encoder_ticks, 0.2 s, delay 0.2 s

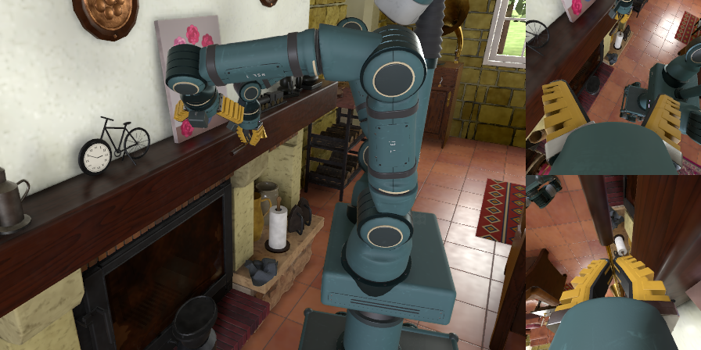R joints 21 16 29 113 -51 67 137, 480 -270 1050, 3 -31 -95, 97 -21 10, 3. L joints 3 0 -2 99 30 80 86, 447 184 1259, 8 -76 -65, -99 -11 1, 87. Torso joints 72. Camera 132 1026 1523, 21 -89 -41, -97 -23 1
2288,2230,2381,3338,1469,2812,3610,3,2085,2043,2024,3175,2390,2963,3022,87,72

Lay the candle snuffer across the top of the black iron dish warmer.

2283,2224,2377,3333,1476,2817,3602,0,2080,2043,2023,3167,2390,2969,3030,87,30
